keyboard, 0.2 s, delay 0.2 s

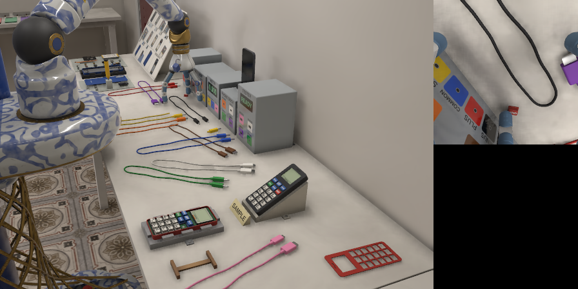R -113 537 1457, 5 99 -12, -79 11 60, 125, tips 0 -71 147, 61 35 147, -61 35 147. Base. Camera 567, 0 45 89, 100 0 0

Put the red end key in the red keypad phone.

-
